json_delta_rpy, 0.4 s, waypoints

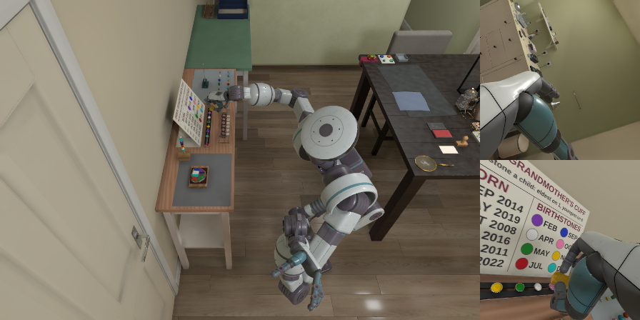R 550 -766 90, 19 -23 -95, 67 -68 30, 10, tips 25 36 133, 26 78 135, 9 56 79. L 523 553 419, 77 62 17, 61 -79 11, 119, tips 21 13 152, 30 -130 154, 6 -130 154. Base. Camera 768 845 1434, -16 -63 -76, -97 25 -1

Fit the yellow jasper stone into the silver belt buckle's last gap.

{"right": {"position": {"x": 27.6, "y": 87.9, "z": -1.3}, "rotation": {"roll": -9.3, "pitch": 0.4, "yaw": 23.1}, "grip": 0.00, "thumb": {"thumb_x": 0.8, "thumb_y": 8.7, "thumb_z": -3.4}, "index": {"index_x": 2.1, "index_y": -8.0, "index_z": -3.5}, "middle": {"middle_x": 0.0, "middle_y": 0.0, "middle_z": -0.1}}, "left": {"position": {"x": -0.1, "y": 0.2, "z": -0.1}}, "base": {"forward": 0.1, "left": 0.1, "turn_left": 0.0}}
